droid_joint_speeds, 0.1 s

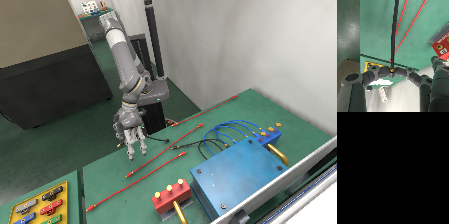R joints 45 11 53 109 -60 64 -27, 603 -89 246, 31 -39 -87, 78 62 0, 10, tips 0 -19 158, 30 105 171, 0 14 160, -30 95 176. Torso joints 682. Base. Camera 1047 119 811, -72 3 -70, 16 98 -12

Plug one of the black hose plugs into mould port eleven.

[0.20, -0.31, 0.24, -0.09, 0.55, -0.40, -1.01, 1.00, 0.000, 0.000, 0.000, 0.000, 0.000, 0.000, 0.000, 0.000, 0.000, 0.000, 0.000, 0.000, 0.000, 0.000, 0.000, 0.00]
